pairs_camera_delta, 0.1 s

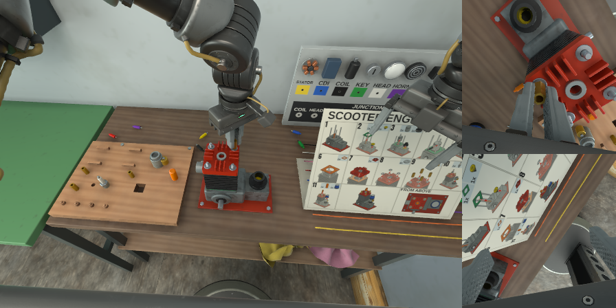R 358 -19 445, 0 61 79, 62 62 -48, 110. L 8 -33 556, 0 61 79, -83 44 -35, 12. Base. Camera 607, 0 -61 -79

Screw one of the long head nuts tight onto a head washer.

R: position x=+0 y=+0 z=+0 rotation rx=+0.1 ry=+0.0 rz=+0.0 | L: position x=+1 y=+0 z=+0 rotation rx=+0.0 ry=+11.3 rz=+14.6 grip=+10
